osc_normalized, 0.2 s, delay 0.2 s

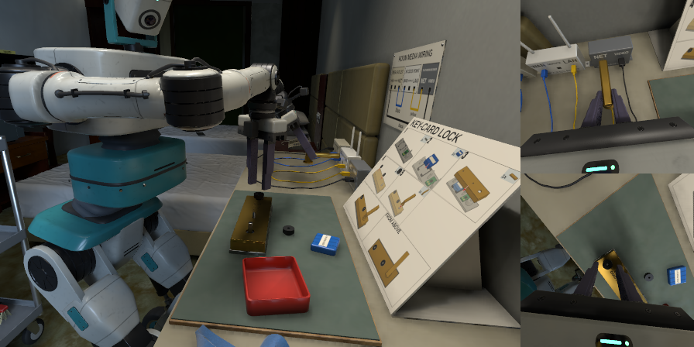R 359 89 89, 0 0 -100, 89 -45 0, 42. L 435 401 104, 55 14 -82, 26 -97 0, 21. Base. Camera 609 -606 344, -32 90 -30, 94 35 4

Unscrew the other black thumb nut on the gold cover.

[0.000, 0.000, -0.101, 0.000, 0.000, 0.000, 0.34, 0.000, 0.000, 0.000, 0.000, 0.000, 0.000, 0.82, 0.000, 0.000, 0.000]
